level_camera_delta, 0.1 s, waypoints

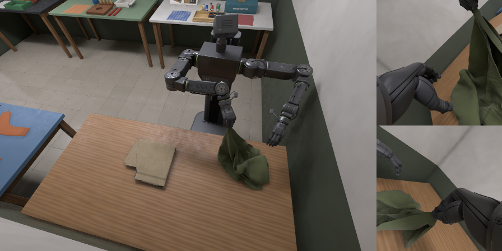R 201 768 525, 7 95 -29, 23 -30 -92, 0, tips 12 37 104, 20 37 104, 4 44 107, -11 38 102, -23 40 92. L 428 854 477, -26 88 -39, 50 47 73, 61, tips 13 -2 105, 18 -76 105, 4 -76 105, -11 -76 102, -23 -76 91. Base. Camera 1045, -3 82 57, 100 4 0

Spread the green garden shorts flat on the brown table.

R487466504496503500500t503520491i496492496m500491495r500500500 L509492501500503500499t500500500i500500500m500500500r500500500l499499499 B500500500
